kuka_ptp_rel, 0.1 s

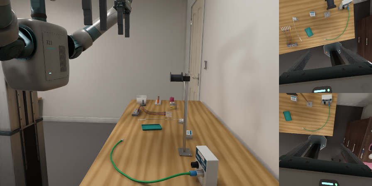R joints 137 44 -95 118 -47 98 -103, 403 -193 582, 0 1 -100, 0 -100 -1, 128. L joints 136 38 -93 115 133 -98 79, 413 159 591, 0 0 -100, 0 -100 0, 128. Torso joints 814. Camera 658 -856 474, -16 97 -18, 99 16 0

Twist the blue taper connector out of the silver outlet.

R: PTP_REL {A1 -1.94, A2 1.56, A3 -0.52, A4 1.00, A5 -2.56, A6 -1.98, A7 -1.40}
L: PTP_REL {A1 0.26, A2 1.25, A3 0.16, A4 0.54, A5 0.21, A6 -0.66, A7 -0.37}
